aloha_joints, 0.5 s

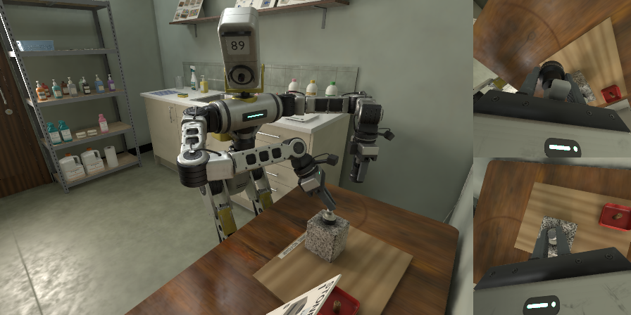R joints 80 29 -85 108 -124 66 46, 493 4 183, 48 36 -80, 60 -80 0, 15. L joints 93 43 -86 99 -86 96 109, 455 185 216, -1 0 -100, 80 -61 -1, 48. Torso joints 366. Base. Camera 871 -566 626, -77 48 -41, 54 84 -2
[1.631, 0.754, -1.503, 1.728, -1.506, 1.676, 1.899, 0.44, 1.403, 0.509, -1.478, 1.889, -2.157, 1.151, 0.805, 0.14, 0.366, 0.000, 0.000, 0.000]

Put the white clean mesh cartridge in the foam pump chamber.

[1.628, 0.755, -1.505, 1.729, -1.508, 1.673, 1.899, 0.35, 1.393, 0.506, -1.508, 1.879, -2.183, 1.124, 0.821, 0.08, 0.367, 0.000, 0.000, 0.000]
